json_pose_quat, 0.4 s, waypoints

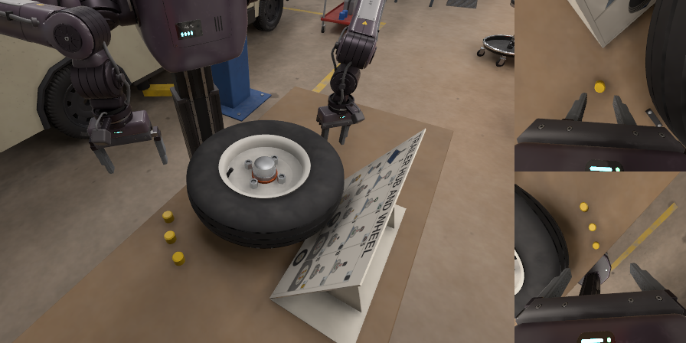R 339 -259 221, -1 1 -100, -25 -97 0, 110. L 375 290 91, 0 0 -100, -25 -97 0, 48. Base. Camera 899 -212 664, -64 29 -71, 45 89 -4
{"right": {"position": [0.339, -0.259, 0.221], "rotation": [0.003, -0.992, 0.125, 0.008], "gripper": 0.110}, "left": {"position": [0.375, 0.290, 0.091], "rotation": [0.001, 0.992, -0.124, 0.000], "gripper": 0.048}, "base": [0.000, 0.000, 0.000]}

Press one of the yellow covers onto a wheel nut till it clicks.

{"right": {"position": [0.338, -0.259, 0.221], "rotation": [0.005, -0.993, 0.120, 0.006]}, "left": {"position": [0.375, 0.289, 0.067], "rotation": [0.000, 0.992, -0.122, 0.003]}}
